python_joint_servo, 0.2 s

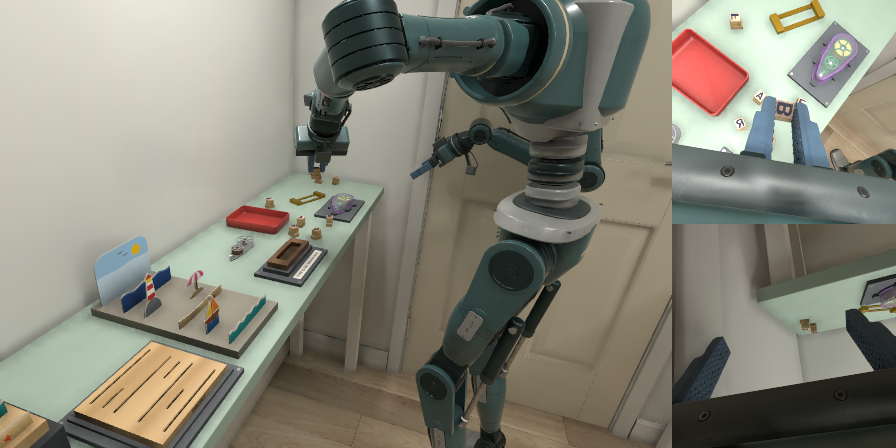R joints -16 18 -21 132 -1 -64 12, 389 -142 100, 72 18 -67, -29 96 -4, 110. L joints 94 89 -118 127 -112 31 11, 408 290 177, 52 -37 -77, -57 -82 1, 17. Torso joints 493. Base. Camera -246 915 438, 62 -67 -41, -71 -70 5
right.servo_j([-0.277, 0.315, -0.365, 2.300, -0.019, -1.113, 0.213])
right.gripper.move(0.110)
left.servo_j([1.636, 1.546, -2.059, 2.222, -1.958, 0.549, 0.197])
left.gripper.move(0.017)
torso.move(0.493)
base.move(0.000, 0.000, 0.000)

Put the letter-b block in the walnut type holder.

right.servo_j([-0.277, 0.314, -0.365, 2.300, -0.021, -1.113, 0.213])
left.servo_j([1.621, 1.639, -2.051, 2.135, -1.543, 0.547, -0.386])
left.gripper.move(0.000)
